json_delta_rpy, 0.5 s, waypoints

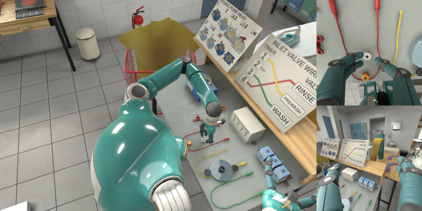R 376 -326 427, 88 47 -7, 48 -88 4, 126, tips 0 -75 146, 12 74 147, -12 74 147. L 362 70 54, 0 0 -100, -12 -99 0, 26, tips 0 22 145, 12 -21 147, -12 -21 147. Base. Camera -79 -435 1050, 21 61 -76, 94 -34 -1

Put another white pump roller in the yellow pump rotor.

{"right": {"position": {"x": 0.0, "y": 0.3, "z": -0.1}}, "left": {"position": {"x": -3.9, "y": 2.5, "z": -27.8}, "thumb": {"thumb_x": 0.0, "thumb_y": 0.1, "thumb_z": 0.0}, "index": {"index_x": 0.0, "index_y": 0.1, "index_z": 0.0}, "middle": {"middle_x": 0.0, "middle_y": 0.6, "middle_z": -0.1}}}
